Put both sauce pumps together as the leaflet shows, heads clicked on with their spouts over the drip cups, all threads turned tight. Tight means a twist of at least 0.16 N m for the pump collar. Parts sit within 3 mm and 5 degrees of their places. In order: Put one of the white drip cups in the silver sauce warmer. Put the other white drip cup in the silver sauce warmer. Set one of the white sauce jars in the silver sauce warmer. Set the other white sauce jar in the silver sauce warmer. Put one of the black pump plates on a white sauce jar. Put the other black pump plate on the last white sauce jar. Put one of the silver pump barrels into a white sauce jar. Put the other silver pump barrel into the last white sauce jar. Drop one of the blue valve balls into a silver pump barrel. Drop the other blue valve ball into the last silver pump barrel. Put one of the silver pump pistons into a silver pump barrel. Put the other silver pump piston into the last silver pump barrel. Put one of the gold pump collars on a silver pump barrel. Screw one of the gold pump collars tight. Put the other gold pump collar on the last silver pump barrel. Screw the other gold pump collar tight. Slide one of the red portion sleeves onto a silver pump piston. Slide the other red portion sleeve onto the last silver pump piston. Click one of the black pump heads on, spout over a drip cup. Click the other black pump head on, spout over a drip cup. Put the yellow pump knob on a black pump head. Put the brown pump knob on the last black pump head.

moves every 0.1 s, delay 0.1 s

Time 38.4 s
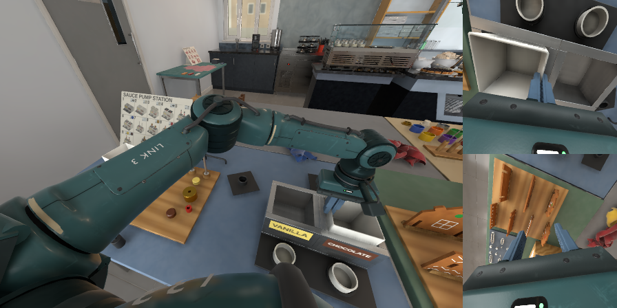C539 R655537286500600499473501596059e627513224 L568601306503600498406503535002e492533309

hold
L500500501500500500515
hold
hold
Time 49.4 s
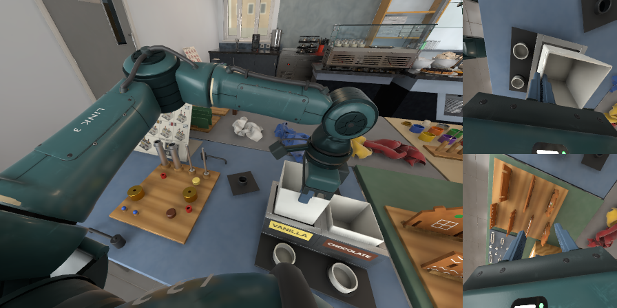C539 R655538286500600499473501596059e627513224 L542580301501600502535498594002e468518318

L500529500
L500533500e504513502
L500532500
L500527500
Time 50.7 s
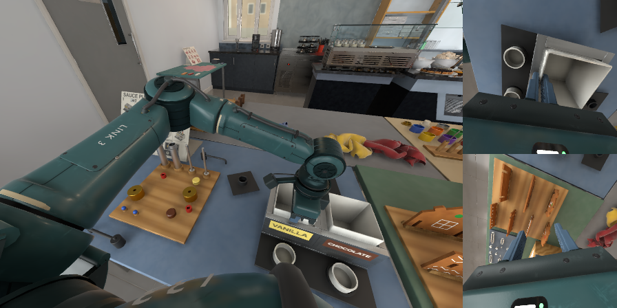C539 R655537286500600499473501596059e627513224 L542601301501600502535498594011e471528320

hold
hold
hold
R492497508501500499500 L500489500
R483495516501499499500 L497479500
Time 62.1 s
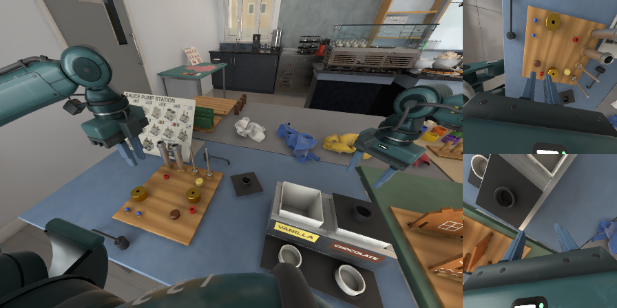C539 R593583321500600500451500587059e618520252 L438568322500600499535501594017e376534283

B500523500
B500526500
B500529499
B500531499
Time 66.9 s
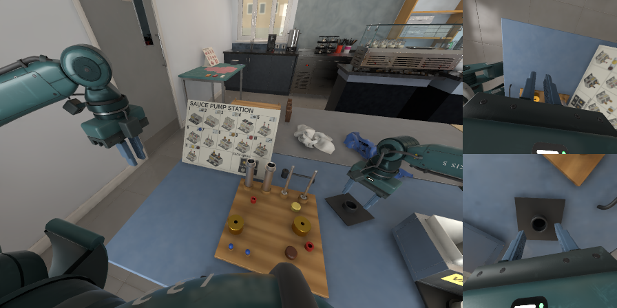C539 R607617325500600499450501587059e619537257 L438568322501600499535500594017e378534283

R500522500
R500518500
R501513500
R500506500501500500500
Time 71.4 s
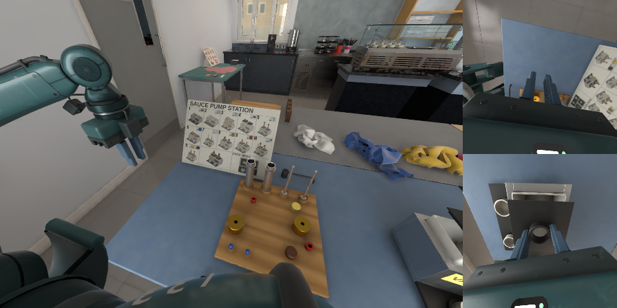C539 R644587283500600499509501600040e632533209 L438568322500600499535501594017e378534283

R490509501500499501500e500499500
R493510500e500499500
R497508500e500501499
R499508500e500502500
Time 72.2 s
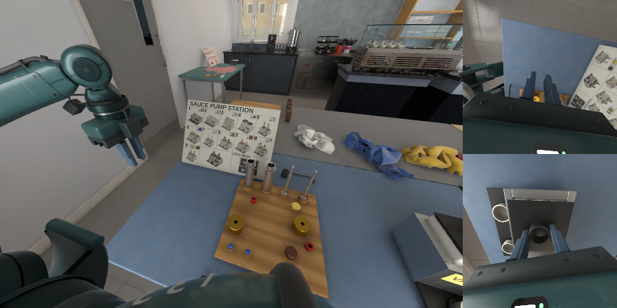C539 R641594283499600499508501600040e632533210 L438568322500600499535501594017e378534283

hold
hold
R500500500500500500511
hold
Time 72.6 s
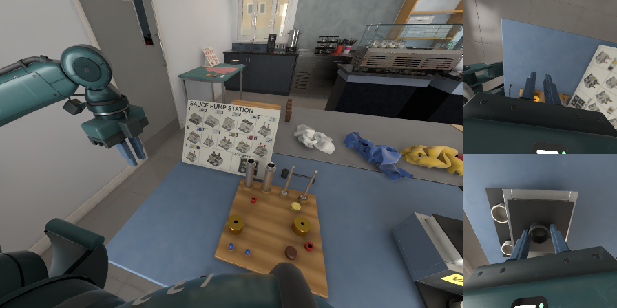C539 R641595283499600500508500600040e633534209 L438568322500600499535500594017e378534283

hold
hold
hold
hold
R500489500
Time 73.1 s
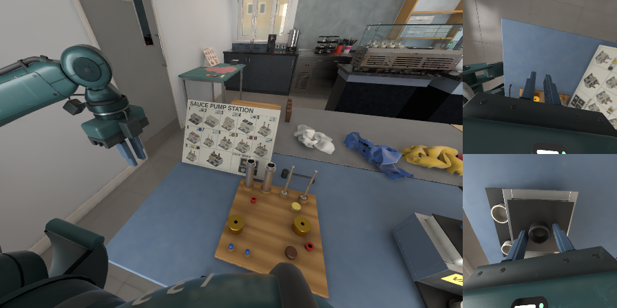C539 R641595283500600500508500600051e633534209 L438568322500600499535501594017e378534283

R497478501
R482474510
R465477519500501500500
R456481525e497482525
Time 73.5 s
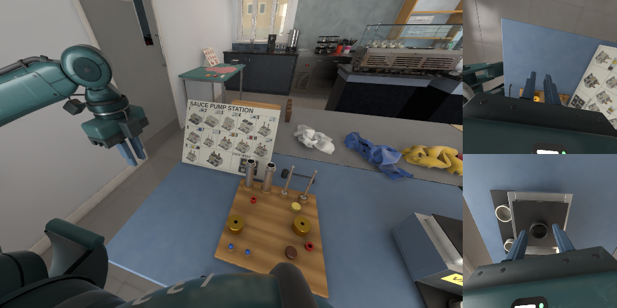C539 R638588284499600500508500600051e632532210 L438568322500600499535500594017e378534283

R453485526500501500495
R451488527500501500500
R450493527
R450496528500501501500
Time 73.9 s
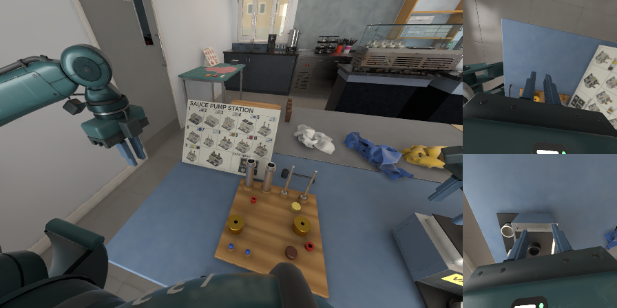C539 R619581295500600500510500600046e631525222 L438568322500600499535501594017e378534283

R450498527e487486538
R451499527500501500500e484486539
R451500527500501500500e481488539
R450500528501502500500e478491540
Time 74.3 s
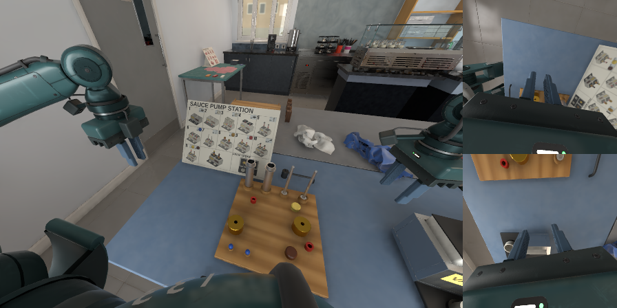C539 R595580309500600499511501599046e623518243 L438568322500600499535500594017e378534283

R450499528e475492539
R450499527e472494539
R450500527500501501500e469496538
R451501527e467499537
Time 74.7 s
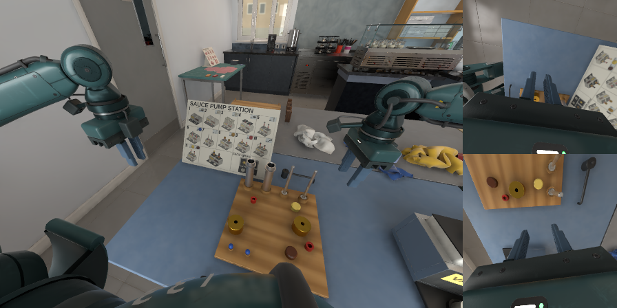C539 R576579319500600500513500599046e614516256 L438568322500600499535501594017e378534283

R451503527e464500535
R451505527501501500500e461501533
R451506527501502500500
R451507527
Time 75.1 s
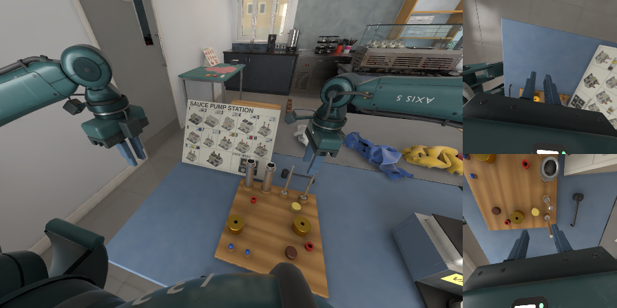C539 R552581333500600500515500599046e594516275 L438568322500600499535500594017e378534283

R454507525
R463507520500501500500
R475506514
R488503507
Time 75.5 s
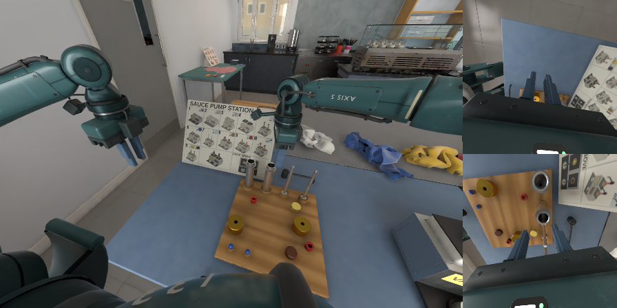C539 R536583342500600499516501599046e580520283 L438568322500600499535501594017e378534283

hold
hold
hold
hold
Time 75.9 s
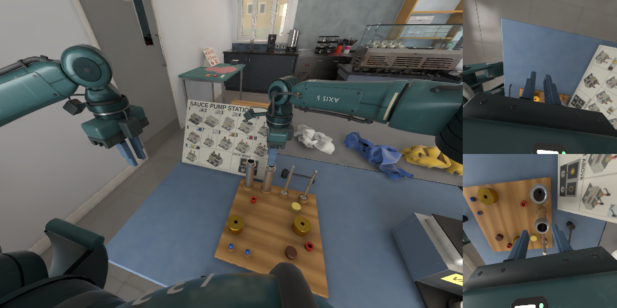C539 R533584344500600499517500599046e577521284 L438568322500600499535500594017e378534283

hold
R501499501
hold
R501500500
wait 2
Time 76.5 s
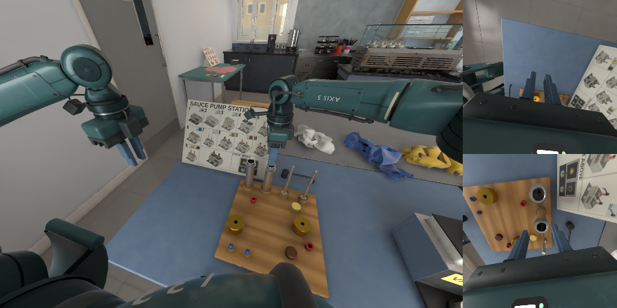C539 R533584344500600500517500599046e577521284 L438568322500600499535501594017e378534283

hold
R502507501
R505514501
R505519501
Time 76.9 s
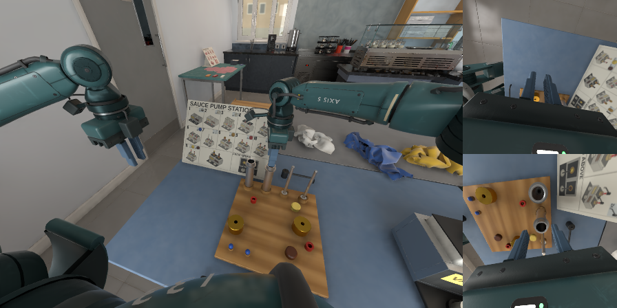C539 R534586344500600499517500599046e577521284 L438568322501600499535500594017e378534283

R502519501
R501516500
R500511500
R500506500
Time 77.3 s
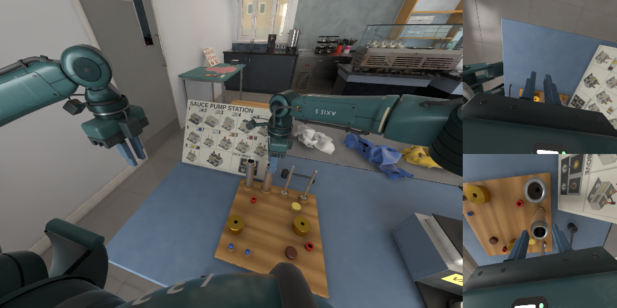C539 R535594344500600499517500599046e578525285 L438568322500600499535500594017e378534283

hold
hold
R500500500501500500460
R500500500501500500460
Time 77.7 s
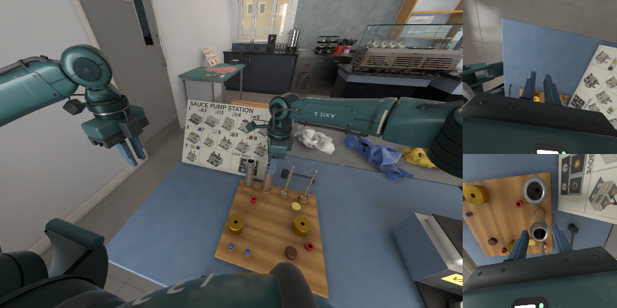C539 R535594344500600500517500599046e578526285 L438568322500600499535501594017e378534283

R500500500500500500460
hold
hold
hold
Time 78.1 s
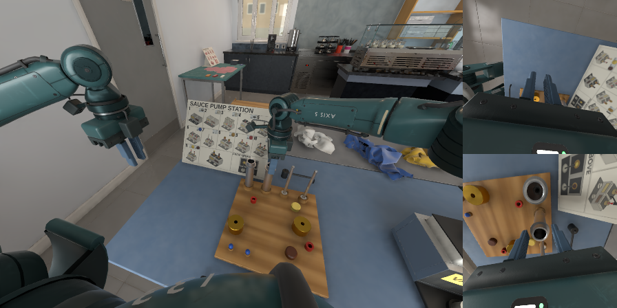C539 R535594344500600500517500599041e578526285 L438568322500600499535501594017e378534283

R500500500500500500463
hold
hold
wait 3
R500488500
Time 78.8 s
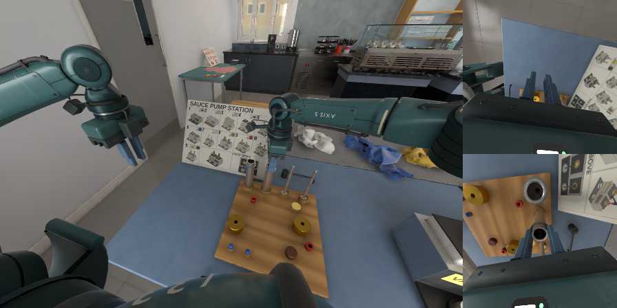C539 R535594344500600500517500599029e578526285 L438568322500600499535500594017e378534283

R500475500
R500460500
R500450500e495474494
R500444500
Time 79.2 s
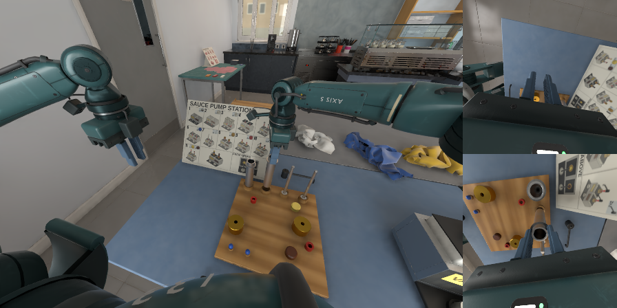C539 R535582344500600500517500599029e578521284 L438568322500600499535501594017e378534283

R500444500
R504445498
R509447495
R520453490500501500500
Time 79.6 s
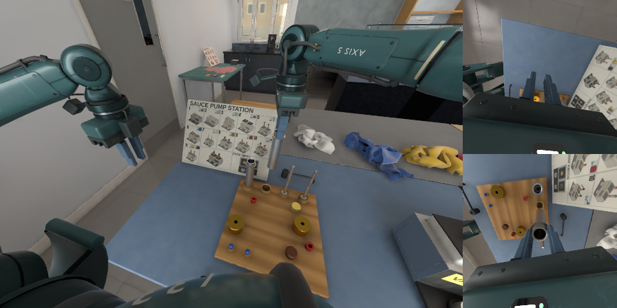C539 R536558344500600500517500599029e575510281 L438568322500600499535501594017e378534283

R532462484
R542476479500502500500
R547488477
R550497476499502499500e542496472
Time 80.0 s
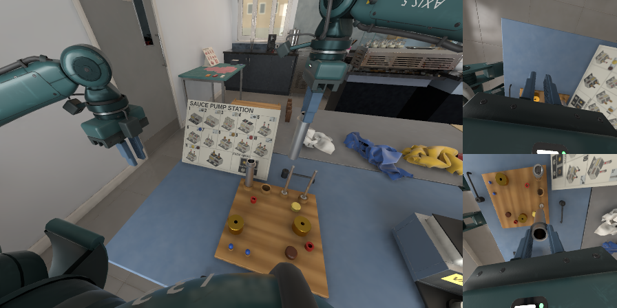C539 R553544335500600501519499598029e589503271 L438568322501600499535500594017e378534283

R550501475e540498471
R549502474500502500500e539502469
R550502475500502500500e536505468
R550502475500502500500e533507468
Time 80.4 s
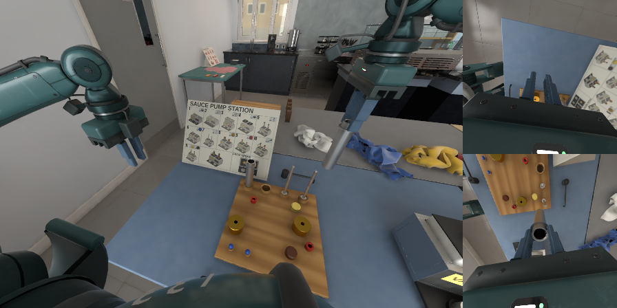C539 R572545325500600501521499598029e602503261 L438568322501600499535501594017e378534283

R549501475e529508469
R550502475499502500500e526508468
R550502475
R550501475500502500500
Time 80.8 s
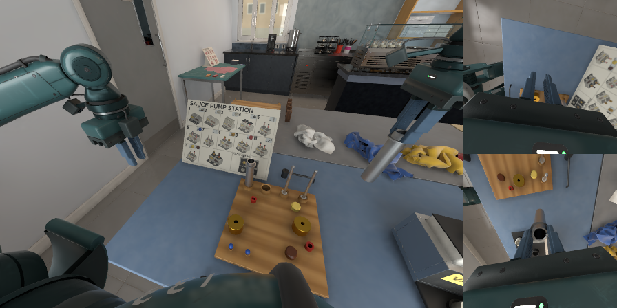C539 R593546314500600500524500597029e615506247 L438567322501600499535500594017e378534283

R550502475500502499500
R550502475500502499500
R549502475500502500500
R550501475500502500500
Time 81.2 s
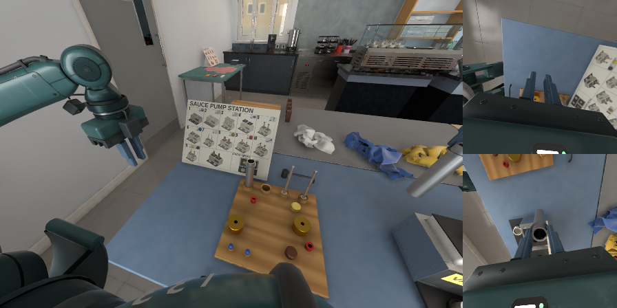C539 R617547302500600500527500596029e625513231 L438568322501600499535501594017e378534283

R550502475e509509476
R549502475500502500500e507508477
R548503475e506509481
R549504475500502499500e505510484
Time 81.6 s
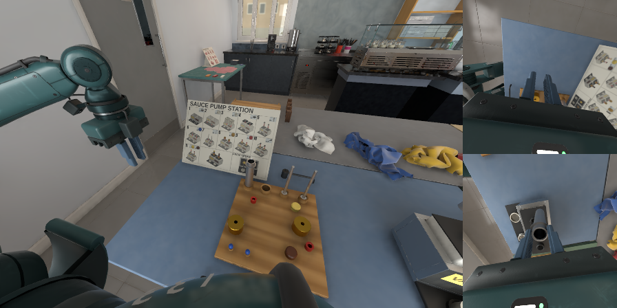C539 R636548292500600500529500596029e628517223 L438568322501600499535500594017e378534283

R550505475500502499500e504508486
R549505475
R549505475500502500500
R548506476
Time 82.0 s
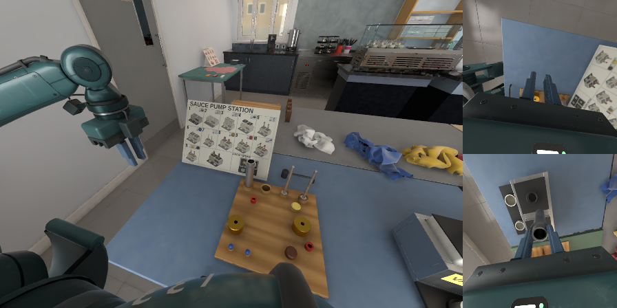C539 R660551280500600500532500595029e630521216 L438568322501600499535500594017e378534283

R546507478500502499500
R537506482
R525503487
R513501494
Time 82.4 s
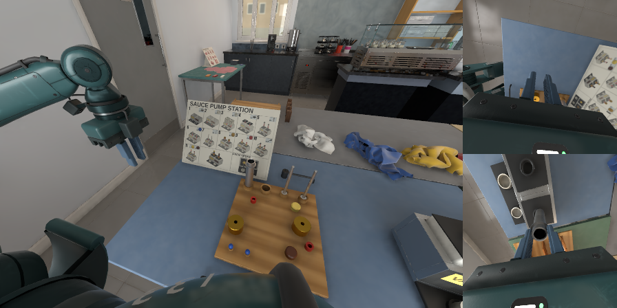C539 R674553272500600500533500594029e630522216 L438568322500600499535500594017e377534283

hold
hold
hold
hold
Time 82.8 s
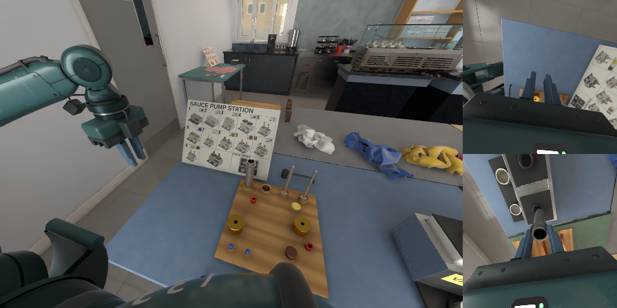C539 R677553271501600500533499594029e630522217 L438568322500600499535501594017e378534283

hold
R499499501
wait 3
R497505499500501501500
R495509497
